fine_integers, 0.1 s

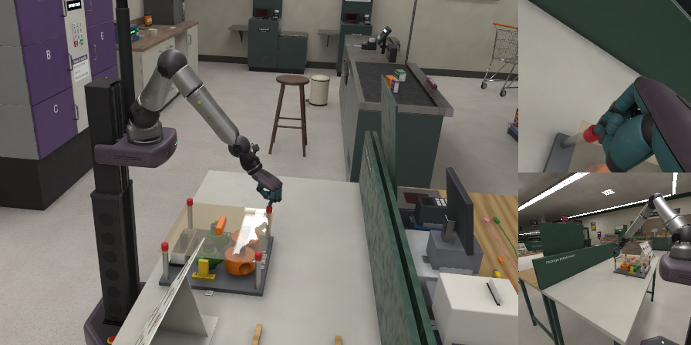R 590 -223 160, 2 0 -100, 99 -17 2, 0, tips 21 44 80, 18 43 123, 6 44 74, -10 40 66, -22 39 60. Base. Camera 721 -1766 964, -10 91 -40, 99 13 4
58963,-22273,16047,23882,20197,216,0,2084,4429,8035,1796,4348,12287,599,4367,7427,-989,3991,6637,-2202,3853,5953,0,0,0

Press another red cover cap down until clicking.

58346,-22227,14370,24008,20284,-7,0,2128,4490,8054,1722,4864,12520,597,4367,7419,-991,3991,6627,-2199,3854,5944,5,-11,-1
